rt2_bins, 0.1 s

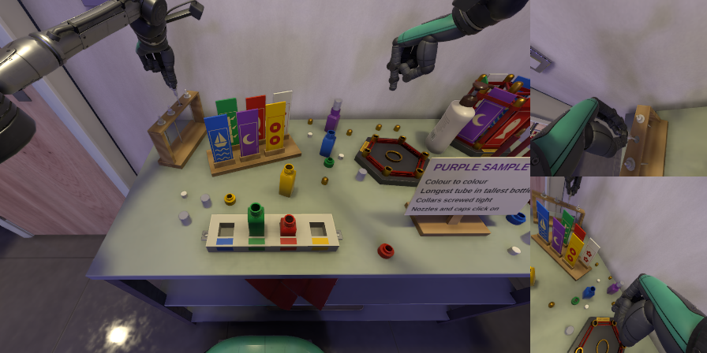R 602 -284 1063, 0 0 -100, 87 49 0, 0, tips 21 44 80, 17 48 125, 6 43 74, -10 40 66, -22 39 60. L 743 262 1006, 1 0 -100, -86 -50 -1, 5, tips 15 -35 124, 24 -55 126, 6 -56 125, -10 -40 61, -21 -40 55. Base. Head 0 40. Camera 145 0 1279, 66 0 -75, 0 -100 0

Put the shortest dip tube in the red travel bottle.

0 128 128 128 128 128 128 255 128 128 128 128 128 128 128 128 128 128 128 128 128 128 128 123 124 139 128 128 125 255 129 127 127 128 128 128 128 128 128 128 128 128 128 128 128 128 128 128 128 128
